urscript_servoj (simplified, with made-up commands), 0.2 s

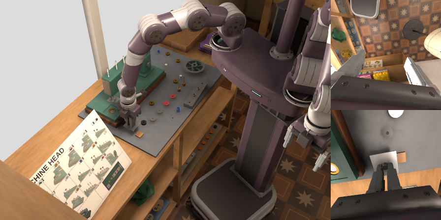R joints 17 71 14 76 1 18 -37, 474 -317 72, 1 0 -100, -33 94 0, 12. L joints 36 -6 23 115 0 48 -36, 294 360 431, 0 0 -100, 0 100 0, 94. Torso joints 938. Base. Camera 946 574 1230, -41 -54 -73, -79 61 -1
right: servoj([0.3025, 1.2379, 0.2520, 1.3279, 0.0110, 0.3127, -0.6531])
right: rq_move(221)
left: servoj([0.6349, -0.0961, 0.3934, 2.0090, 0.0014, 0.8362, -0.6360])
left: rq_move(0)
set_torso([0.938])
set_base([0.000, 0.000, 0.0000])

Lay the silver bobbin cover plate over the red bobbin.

right: servoj([0.3846, 1.2410, 0.2112, 1.2757, -0.0054, 0.4041, -0.7202])
right: rq_move(254)
